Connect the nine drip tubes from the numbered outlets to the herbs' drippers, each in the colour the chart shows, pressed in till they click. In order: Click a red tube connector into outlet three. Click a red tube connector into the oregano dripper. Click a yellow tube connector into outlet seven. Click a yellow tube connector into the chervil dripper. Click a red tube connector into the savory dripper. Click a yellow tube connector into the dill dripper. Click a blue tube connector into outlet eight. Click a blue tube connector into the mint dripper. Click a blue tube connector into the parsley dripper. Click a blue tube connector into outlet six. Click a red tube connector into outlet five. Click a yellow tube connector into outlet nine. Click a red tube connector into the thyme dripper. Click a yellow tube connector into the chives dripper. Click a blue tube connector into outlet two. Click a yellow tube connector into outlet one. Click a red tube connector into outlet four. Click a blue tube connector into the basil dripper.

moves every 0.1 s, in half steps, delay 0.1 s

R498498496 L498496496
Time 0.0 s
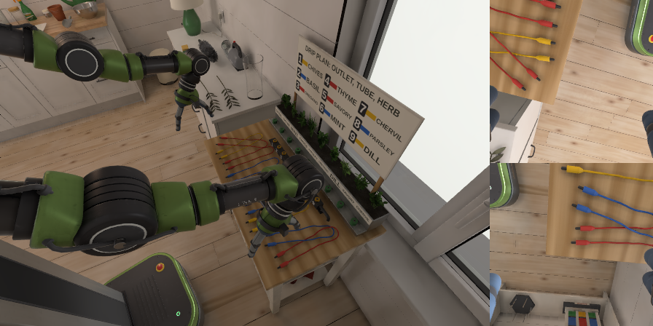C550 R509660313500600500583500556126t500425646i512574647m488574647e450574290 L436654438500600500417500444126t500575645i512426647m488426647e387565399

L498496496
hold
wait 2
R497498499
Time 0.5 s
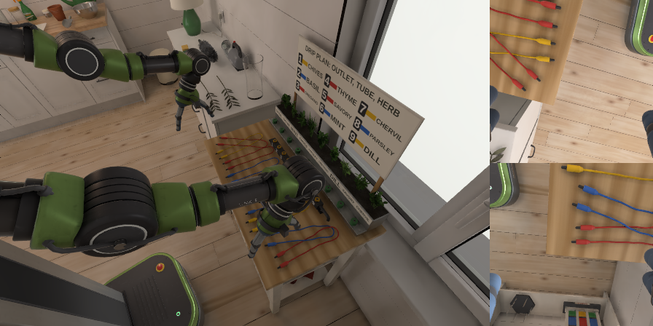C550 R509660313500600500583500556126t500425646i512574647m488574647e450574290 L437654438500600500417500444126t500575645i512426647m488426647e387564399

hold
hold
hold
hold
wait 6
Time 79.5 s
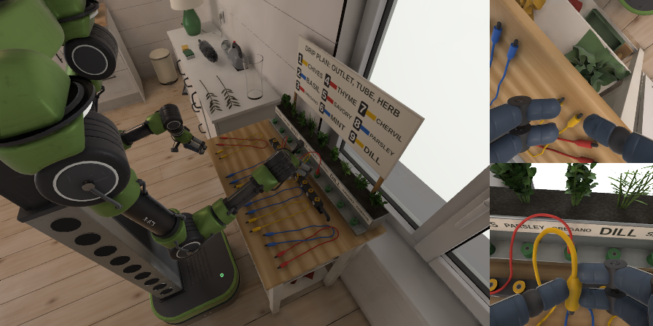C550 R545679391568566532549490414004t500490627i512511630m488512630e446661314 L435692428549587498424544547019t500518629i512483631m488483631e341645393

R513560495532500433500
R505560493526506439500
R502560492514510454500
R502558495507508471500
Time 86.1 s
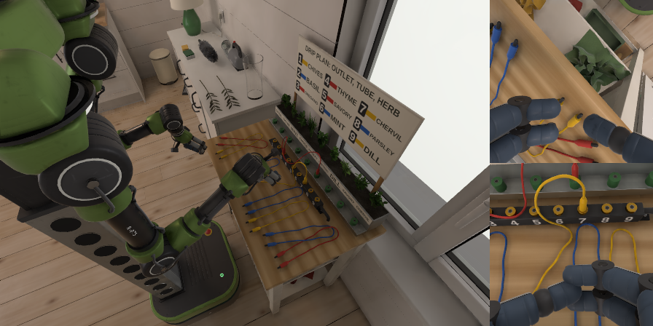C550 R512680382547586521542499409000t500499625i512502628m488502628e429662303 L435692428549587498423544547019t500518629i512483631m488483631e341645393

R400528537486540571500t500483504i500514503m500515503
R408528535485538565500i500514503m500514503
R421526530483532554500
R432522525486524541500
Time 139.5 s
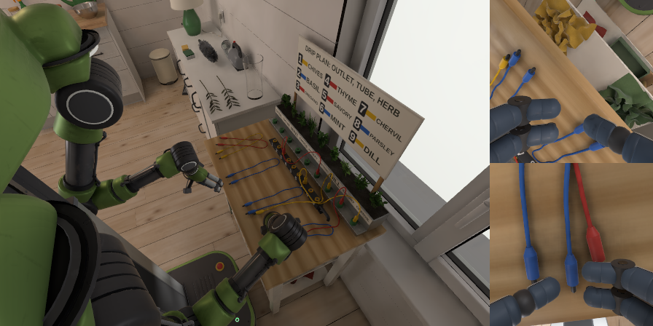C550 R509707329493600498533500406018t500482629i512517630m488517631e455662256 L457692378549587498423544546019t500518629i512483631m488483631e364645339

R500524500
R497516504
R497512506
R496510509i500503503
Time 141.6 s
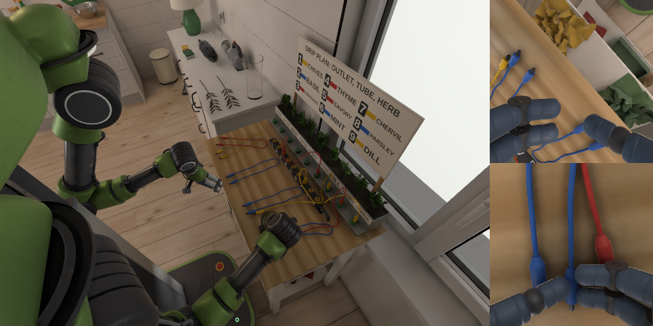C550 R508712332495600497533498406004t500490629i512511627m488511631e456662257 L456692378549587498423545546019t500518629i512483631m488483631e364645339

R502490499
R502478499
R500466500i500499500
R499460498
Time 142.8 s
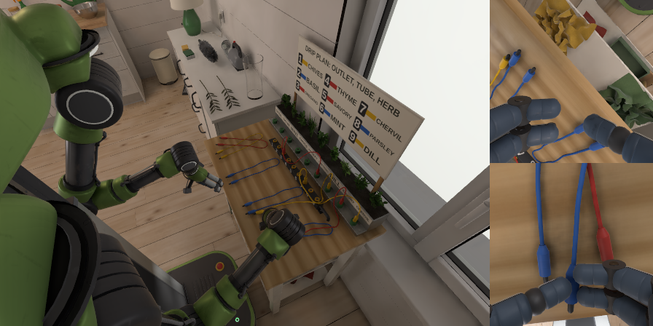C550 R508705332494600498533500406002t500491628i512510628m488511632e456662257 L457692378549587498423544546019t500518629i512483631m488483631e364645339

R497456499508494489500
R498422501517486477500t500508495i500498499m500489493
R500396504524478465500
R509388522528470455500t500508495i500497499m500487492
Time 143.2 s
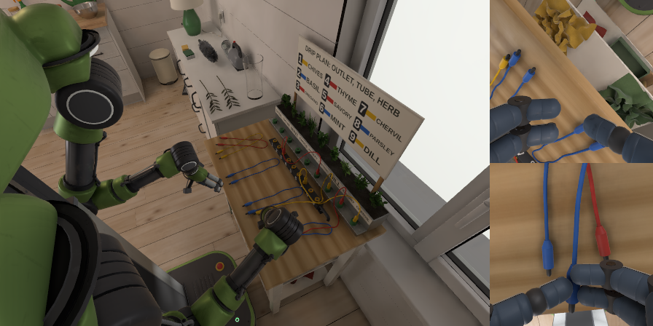C550 R508699332499600502536502407000t500492628i512508628m488512632e455662256 L457692378549587498423544546019t500518629i512483631m488483631e364645339

R526394549528466454500
R543414577523464458500
R556436597517464464500t500510495i500498499m500485491
R566456608513464468500
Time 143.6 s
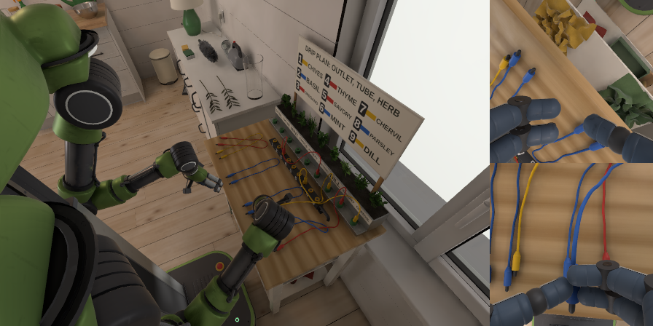C550 R514680341525595521556504418000t500492628i512505627m488512632e457662258 L457692378549587498423544546019t500518629i512483631m488483631e364645339

R574468610510468472500t500511494i500498499m500484490
R581476606507470474500t500511493i500498499m500482489
R589480600504472478500
R588486585513478473500t500512492i500497498m500481487
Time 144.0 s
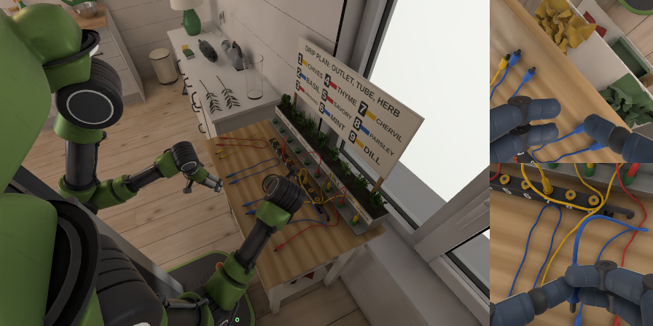C550 R525675358534589531570498428000t500493628i512504626m488513633e467660269 L457692378549587498423544546019t500518629i512483631m488483631e364645339

R578494565528484467500
R565506549544490459500t500513492m500479486 L499500498
R557516540553496451500
R554530535554500444500t500514489i500496498m500481488
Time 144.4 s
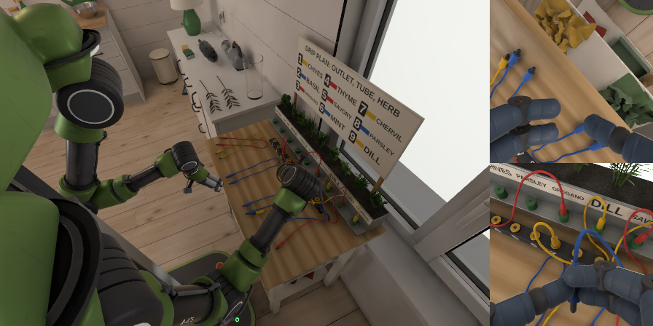C550 R539673372545577545577493436000t500494628i512503626m488512633e473659275 L457692378549587498423544546019t500518629i512483631m488483631e364645339

R550546530552502441500t500511492i500494498m500490496
R538556521549502442500t500511492i500493498m500490496
R520544508536502461500t500511492m500490495
R508524498t500512491i500492497m500489493
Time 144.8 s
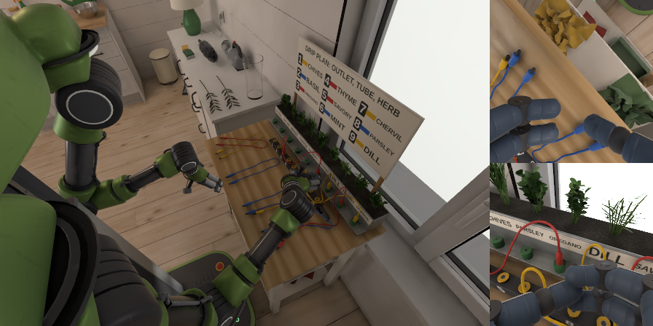C550 R549679379563542565575489434000t500500625i512504626m488502629e467660269 L457692378549587498423544546019t500518629i512483631m488483631e364645339

Rt500510493i500493498m500491494
Rt500508494i500495498m500492495
Rt500503497i500499500m500496498
R499498498t500500499i500501501m500499499
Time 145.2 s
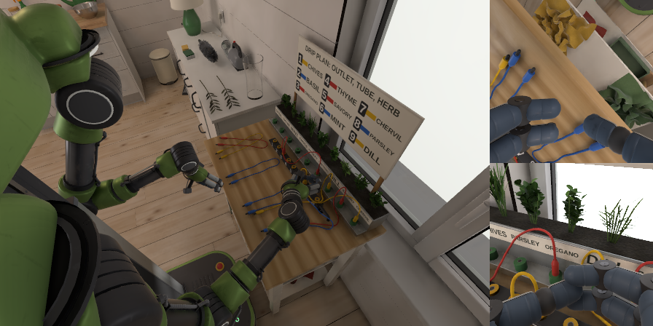C550 R550682379567531567573488433000t500500626i512503627m488501629e466661267 L457692378549587498423544546019t500518629i512483631m488483631e364645339

Rt500499500i500502502m500501500
Rt500497501i500504503m500502501
R497492495498498496500t500497501i500504503m500502501 L509500504502504499500t500502500i500498500m500498500
R492478481494496485500t500493501i500507502m500506501 L534500514503516496500
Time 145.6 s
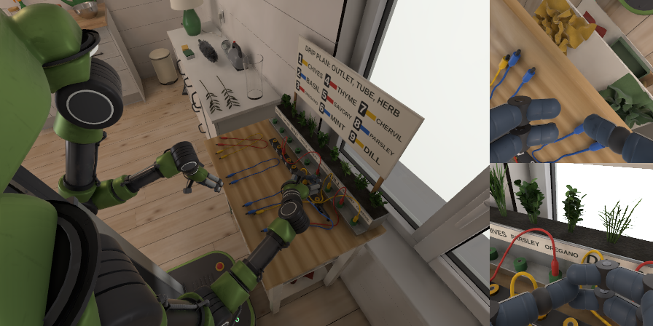C550 R550681379567531567573488433000t500496627i512506629m488503630e466661267 L457692378549587498423544546019t500518629i512483631m488483631e364645339

R484470457485490472500t500487501i500509501m500512501 L565498524506530494500
R471482425473484458500t500486501i500509500m500513500 L594496527510548493500
R463498395463480447500t500491501 L611492521512560493500
R455514377454478443500i500503500m500505500 L615490507515570494500
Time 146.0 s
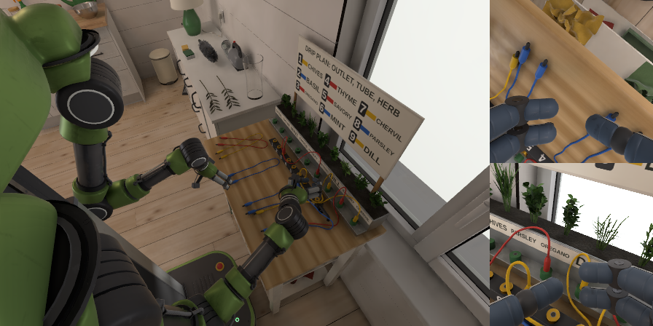C550 R547678371568526569573468440015t500483629i512515630m488515631e462661263 L469692382551586491435545562022t500520629i512481631m488481631e372650341

R451520370447476442500 L613486490518574495500
R449522366443474444500 L608484477518576495500
R449524362439474449500 L604482470519578497500
R449524362437474454500t500501500m500499500 L604480465521578498500
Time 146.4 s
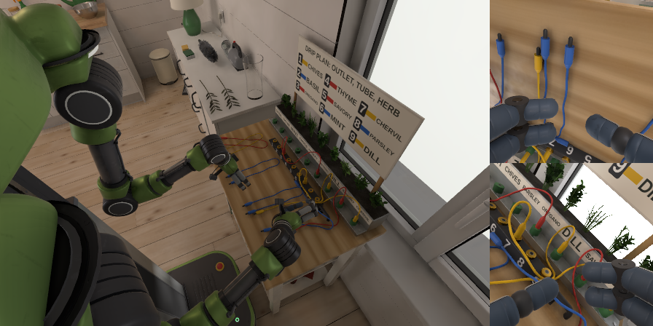C550 R539681349566525571563430466020t500481629i512517630m488518631e448661250 L488690380546586478469539587022t500520629i512481631m488481631e387657350

R449524362436474461500 L603480464522576499500
R449524362435474467500 L604480461524574499500
R449522362434476474500 L606480460525574500500
R449522362432476479500 L607480459528574501500
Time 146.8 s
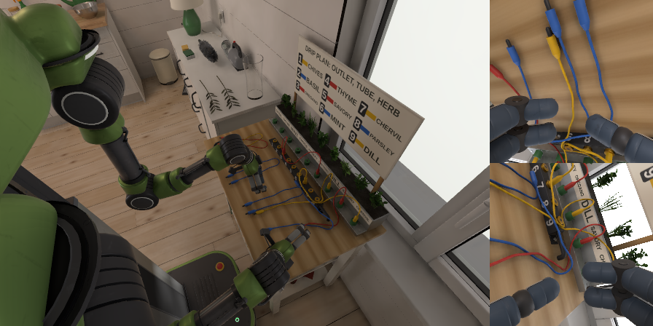C550 R530686325562537570547412505018t500482629i512517630m488517631e433657242 L506687374534590472512526596022t500520629i512481631m488481631e403661357

R449522362432476486500 L607480459530574502500
R449522364431478494500 L608480456531572504500
R443520367432478500500 L608478456534572505500
R434518375433476506500 L610478455535570506500
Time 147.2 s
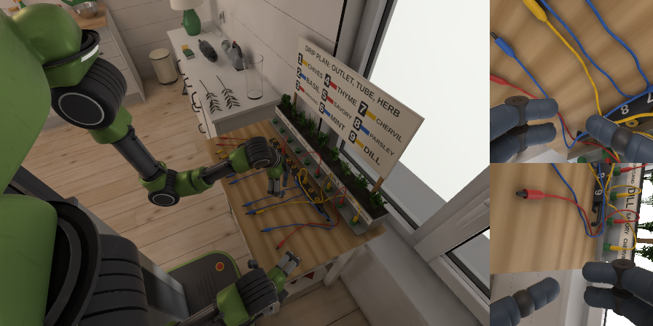C550 R521690302556558560536418545018t500482629i512517630m488517631e420653240 L524684367520595476552510585022t500520629i512481631m488481631e421661360

R423514389438472510500 L610482455536570508500
R416508413444466514500 L610492455536568513500
R417504438453464514500 L602510457533560514500
R431500460464466512500 L582542466524544515500
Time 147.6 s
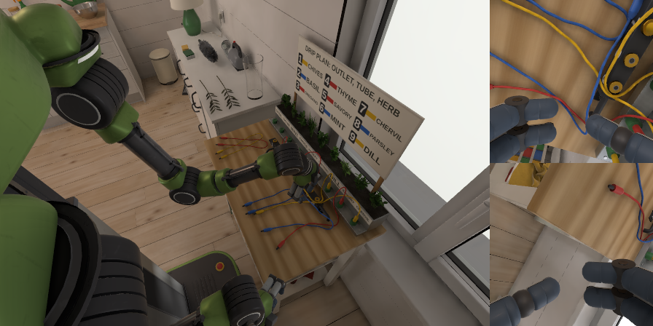C550 R508692283543579544529442576018t500482629i512517630m488517631e412648238 L543682360506599492582499558022t500520629i512481631m488481631e441658358

R448500475473474510500 L556568477515528510500
R471500488 L527582488
L507574496
L498548501
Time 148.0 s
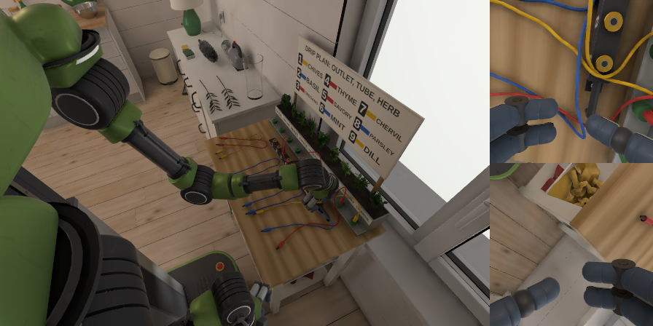C550 R500693279533587537520455587018t500482629i512517630m488517631e410645232 L552693356499600500590501543022t500520629i512481631m488481631e452653356

L496524502
hold
hold
hold
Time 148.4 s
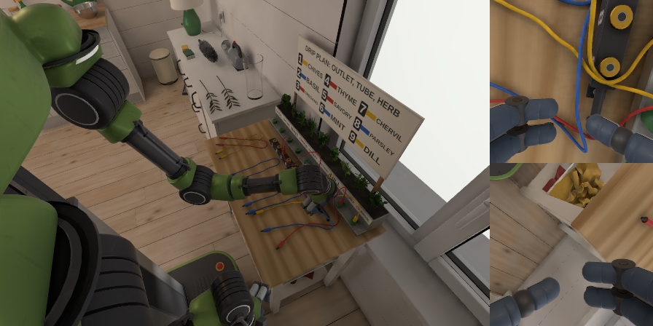C550 R500693279532587537520455587018t500482629i512517630m488517631e411645231 L552698356500600500590500544022t500520629i512481631m488481631e451654356

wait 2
L496496502
R496498502 L495496503
L495496503
R496498502
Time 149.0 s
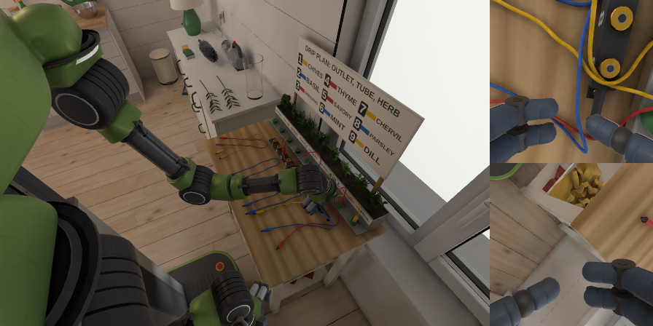C550 R500693279532587537520455587018t500482629i512517630m488517631e411645231 L552698356500600500590500544022t500520629i512481631m488481631e451654356

R496498500
hold
L498498501
hold
L496504502
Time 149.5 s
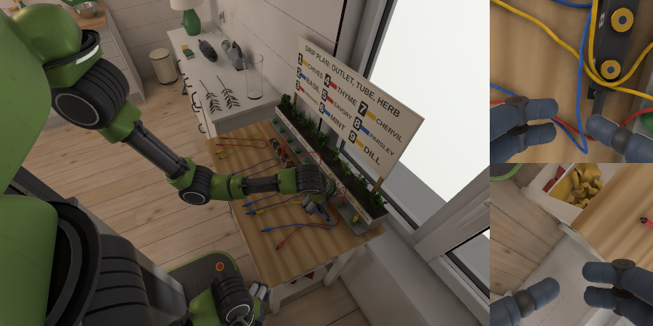C550 R500693279532587537520455587018t500482629i512517630m488517631e411645231 L552698356500600500590500544022t500520629i512481631m488481631e451654356

L495520503
L494534501
L494544501
L496544500
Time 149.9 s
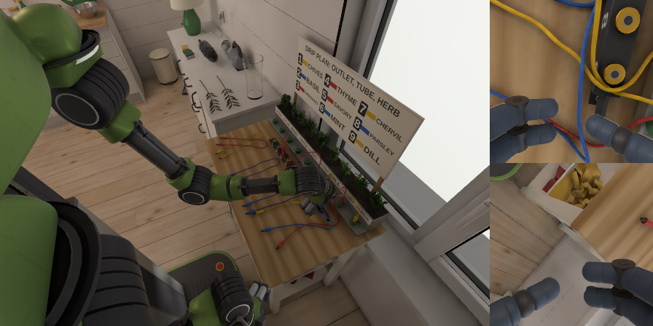C550 R500693279532587537520455587018t500482629i512517630m488517631e411645231 L551701356500600500590500544022t500520629i512481631m488481631e450654356

L496536500
L497526499t500495500i500505500m500506500
L497516499
L495510498t500495500i500505499m500506499
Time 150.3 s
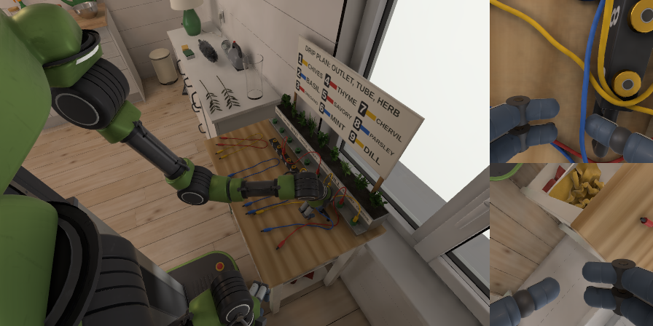C550 R500693279532587537520455587018t500482629i512517630m488517631e411645231 L551707356500600500590500544018t500518630i512483631m488483631e449655356

L493504499t500495500i500506499m500506499
L489504497t500495500i500505500m500506500
L488502495t500495500i500505500m500505500
L486502494t500495500i500505500m500505500
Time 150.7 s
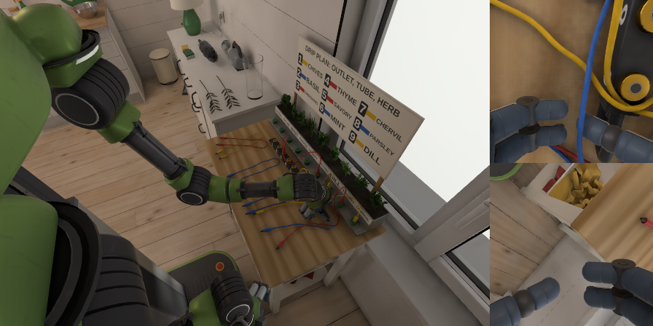C550 R500693279532587537520455587018t500482629i512517630m488517631e411645231 L550709356500600500590500544005t500512630i512489631m488490631e449655356

L484500495t500495500i500505500m500505500
L479500495t500495500i500505500m500505500
L470500495502498499500t500495500i500505500m500505500
L461500496502496499500t500495500i500505500m500505500
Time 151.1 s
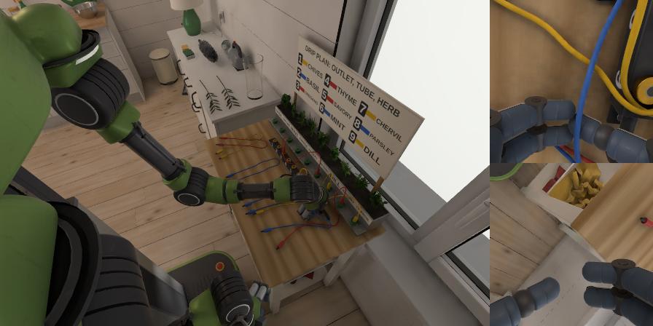C550 R500693279532587537520455587018t500482629i512517630m488517631e411645231 L548709355500600500590500544000t500506630i512495631m488496631e446656356

L453502493500494500500t500498498i500502499m500502498
L449500493500492500500t500492494i500506496m500507495
L443500494500492500500t500486489i500511493m500512492
L442500497500492500500t500482485i500514490m500515490
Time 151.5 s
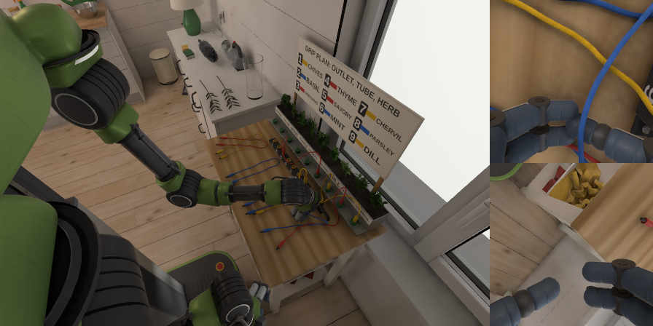C550 R500693279532587537520455587018t500482629i512517630m488517631e411645231 L539709354500600500588499548000t500503628i512498630m488498630e437659356

L442500497500492500500t500484487
L443500499500492500500i500512492
L445500499500492500500t500487490m500512492
L448500500500492500500
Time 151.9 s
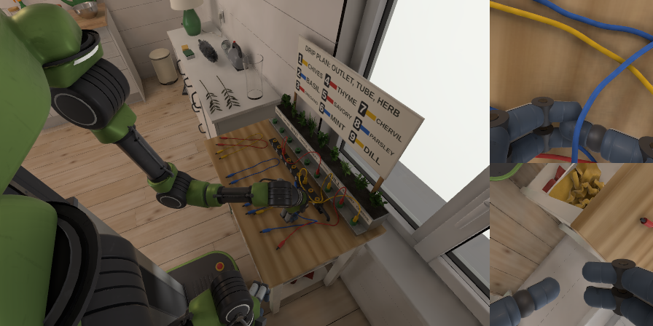C550 R500693279532587537520455587018t500482629i512517630m488517631e411645231 L530710354501600501586499551000t500500626i512500629m488501629e431660357

L453500500
L463500499500496500500
hold
hold
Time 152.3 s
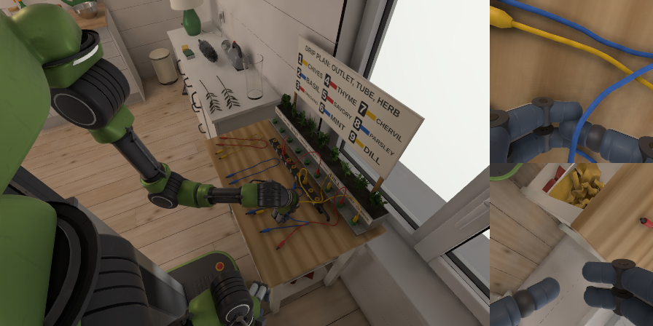C550 R499693279532587537520455587018t500482629i512517630m488517631e411645231 L523710354501600500584499554000t500499626i512500629m488501629e423661357

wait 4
L500500500
hold
hold
hold
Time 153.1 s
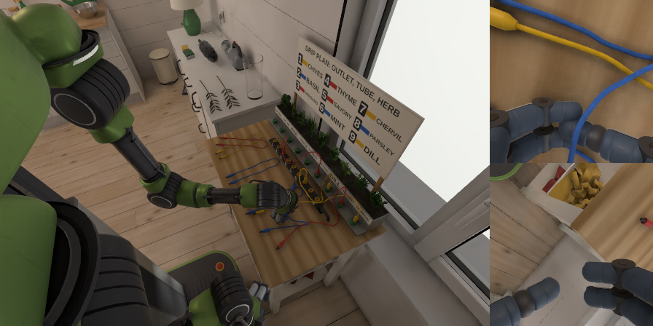C550 R499693279532587537520455587018t500482629i512517630m488517631e411645231 L523710353501600501584499554000t500499626i512500629m488501629e423661357

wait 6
L494496485498494501500
L489492467498490501500
L486490448498486501500
L488490439498484501500
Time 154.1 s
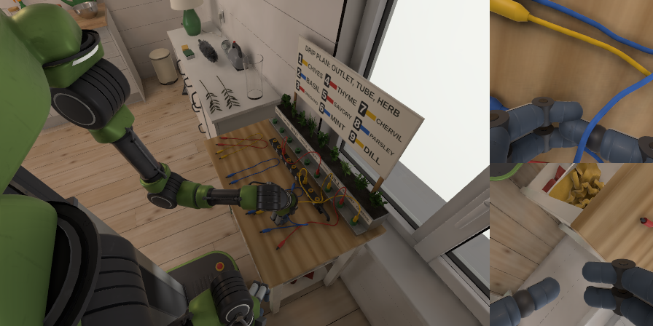C550 R499693279532587537520455587018t500482629i512517630m488517631e411645231 L522709350500600500582500557000t500499626i512500629m488501629e423661357

L491492432500482500500
L496494428500482500500
L499496426500482500500
L500498428500484500500
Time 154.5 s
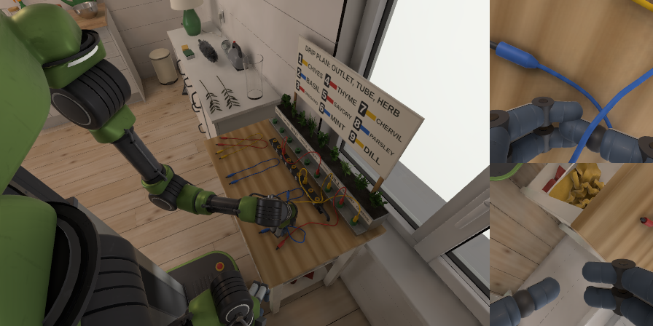C550 R499693279532587537520455587018t500482629i512517630m488517631e411645231 L521708339500600500576500565000t500499626i512500629m488501629e425661355

L501500429498484501500
L501502429498482501500
L503506433498484501500
L502508440500484500500
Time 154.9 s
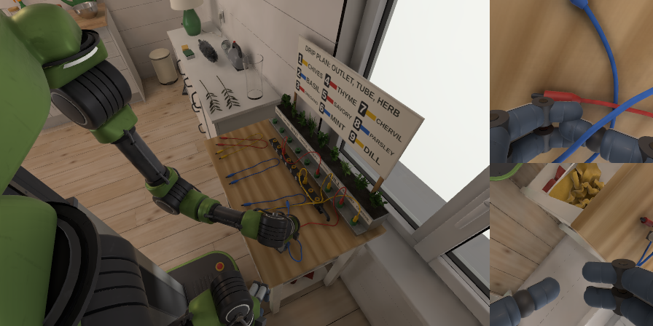C550 R500693279532587537520455587018t500482629i512517630m488517631e411645231 L521708326500600500569500573000t500499626i512500629m488501629e430660351

L502512452500488500500
L501512463500490500500t500488491m500511493
L501508477t500497496i500502497m500502497
Lt500514502i500485501m500485501
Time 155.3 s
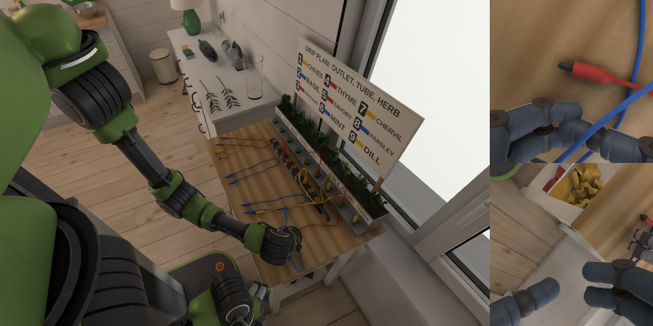C550 R500693279532587537520455587018t500482629i512517630m488517631e411645231 L522710318500600500563500578000t500500626i512499629m488500629e435658347

Lt500524503i500474502m500473502
Lt500527504m500476502
Li500484501m500483501
hold
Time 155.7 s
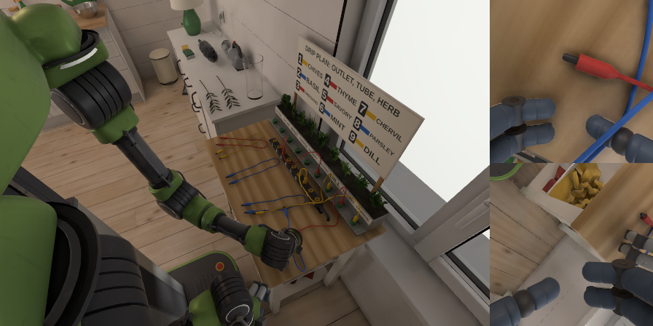C550 R500693279532587537520455587018t500482629i512517630m488517631e411645231 L522711317500600500563500578030t500524629i512477631m488477631e436658346

hold
hold
L500500504
L501500506
